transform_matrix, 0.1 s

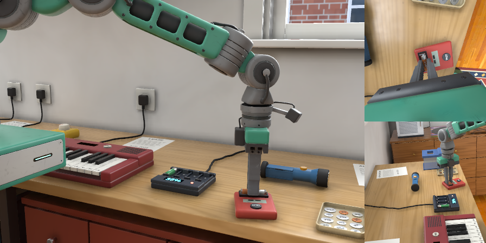R 570 361 38, 0 0 -100, 33 -94 0, 13. Camera 791 -468 355, -43 88 -19, 90 43 1
matrix: 0.943 0.334 -0.001 0.570 0.334 -0.943 0.000 0.361 -0.001 -0.001 -1.000 0.038; gripper: 0.013

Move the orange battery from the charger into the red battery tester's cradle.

matrix: 0.943 0.334 -0.001 0.570 0.334 -0.943 0.001 0.361 0.000 -0.001 -1.000 0.038; gripper: 0.030
